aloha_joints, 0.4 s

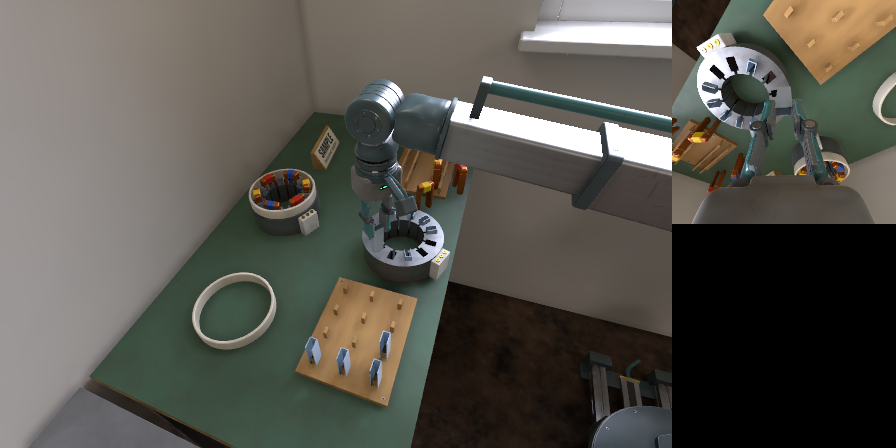R joints 1 97 155 155 0 -97 -140, 813 -16 139, 0 0 -100, 66 75 0, 20. Torso joints 581. Base. Camera 664 434 620, 33 -63 -70, -92 -38 -9
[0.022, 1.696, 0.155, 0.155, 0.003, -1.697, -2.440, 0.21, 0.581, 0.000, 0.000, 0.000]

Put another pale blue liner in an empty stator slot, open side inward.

[0.044, 1.691, 0.155, 0.155, -0.003, -1.686, -2.575, 0.15, 0.581, 0.000, 0.000, 0.000]
